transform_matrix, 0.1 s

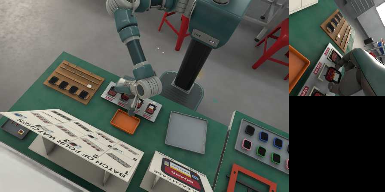R 529 -151 41, -23 -4 -97, 10 -99 1, 21, tips 15 22 124, 16 70 125, 6 45 62, -10 42 56, -22 42 51. Base. Camera 892 92 827, -45 -19 -87, -53 85 9
matrix: 0.968 0.104 -0.228 0.529 0.099 -0.994 -0.037 -0.151 -0.230 0.013 -0.973 0.041; gripper: 0.021; thumb: 0.015 0.022 0.124; index: 0.016 0.070 0.125; middle: 0.006 0.045 0.062; ring: -0.010 0.042 0.056; little: -0.022 0.042 0.051
base: 0.000 0.000 0.000

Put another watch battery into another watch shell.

matrix: 0.991 0.103 -0.080 0.529 0.102 -0.995 -0.011 -0.151 -0.080 0.003 -0.997 0.040; gripper: 0.006; thumb: 0.016 0.030 0.122; index: 0.016 0.062 0.123; middle: 0.006 0.044 0.063; ring: -0.010 0.042 0.057; little: -0.021 0.041 0.052
